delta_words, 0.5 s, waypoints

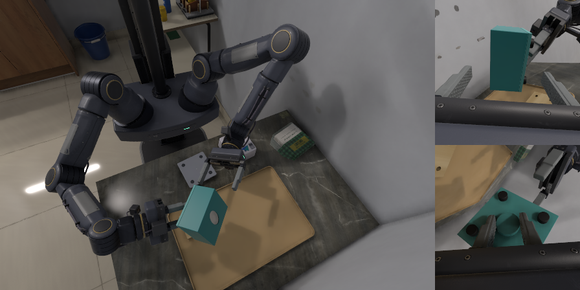R -53 651 152, 91 24 34, -8 -69 72, 36. L 29 636 238, -34 -3 -94, -86 42 30, 110. Base. Camera 818, 4 86 51, 100 -5 0

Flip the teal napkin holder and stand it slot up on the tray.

R right 1 away 1 tipaway 0 close 14 L left 20 up 1 near 50 tipaway 0 B500500500
